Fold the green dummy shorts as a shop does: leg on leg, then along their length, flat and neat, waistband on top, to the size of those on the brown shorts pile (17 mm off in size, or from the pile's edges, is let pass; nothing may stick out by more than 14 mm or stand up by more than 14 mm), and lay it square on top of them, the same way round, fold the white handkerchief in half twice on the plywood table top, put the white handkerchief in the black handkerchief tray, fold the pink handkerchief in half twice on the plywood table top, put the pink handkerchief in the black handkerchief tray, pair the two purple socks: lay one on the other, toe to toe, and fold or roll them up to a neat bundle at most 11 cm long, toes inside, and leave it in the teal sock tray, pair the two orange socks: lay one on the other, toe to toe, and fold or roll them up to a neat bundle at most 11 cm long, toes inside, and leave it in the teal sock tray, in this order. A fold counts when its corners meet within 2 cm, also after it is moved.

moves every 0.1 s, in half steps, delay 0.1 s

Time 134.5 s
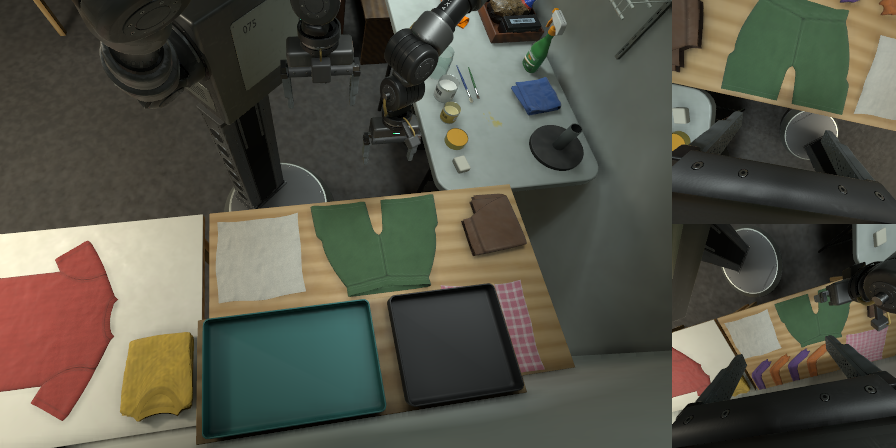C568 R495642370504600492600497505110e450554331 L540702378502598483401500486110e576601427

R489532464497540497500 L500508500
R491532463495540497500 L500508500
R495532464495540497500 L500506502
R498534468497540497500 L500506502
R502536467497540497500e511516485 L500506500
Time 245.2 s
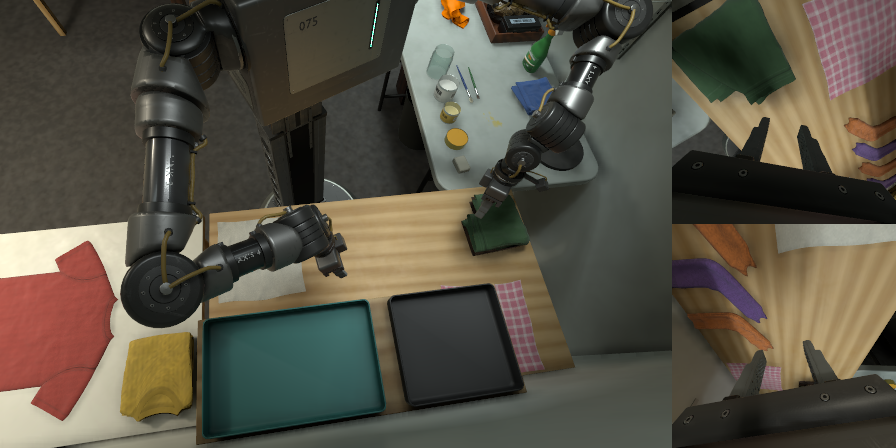C568 R510715309535593493472517594052e442627274 L606717350494597477449477417040e641621411

R504502493496492507500 L462500489501460506500
R504502493496492507500 L463500491501460506500
R507500494496492507497 L463500491501462506500
R505502495496494509500 L461500492502462508500
R505502495498494509500 L463500491501462506500e484504461
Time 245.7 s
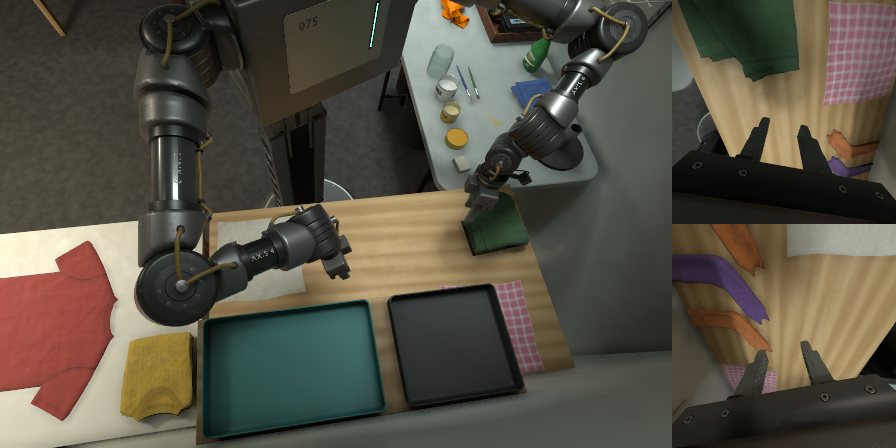C568 R511715308530595493464518592046e448624274 L596716348497597477480477405040e638624403

R505502495498492507500 L463500491501462506500e483500459
R505500495496492507500 L462500489501462506500
R504502493496492507500 L463500491501460506500
R504502493496492507496 L463500491501462506500
R507502494496492507500 L463500491503462505500
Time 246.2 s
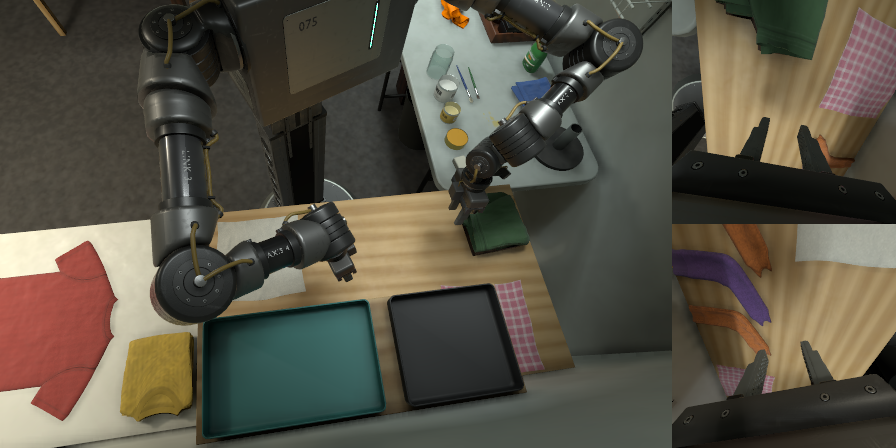C568 R512716306524597492457518589046e454622274 L587717345499598478514478403040e633625393

R507502494496492507495 L463500491503462505500
R505502495498492507500 L463500491501460506500
R503500495498494507500 L467500492501466506500
R503500495497496505500 L473498492501474504500
R503500497497496505500 L483498496500482502500
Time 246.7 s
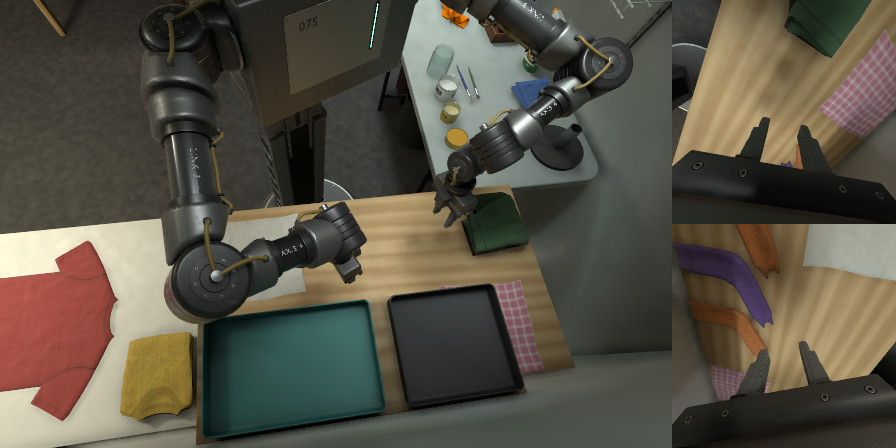C568 R513716305518598490450517585041e459621275 L578717343502598480546482413040e627627383

R502500500499498502500
hold
hold
B500500503
B500500514
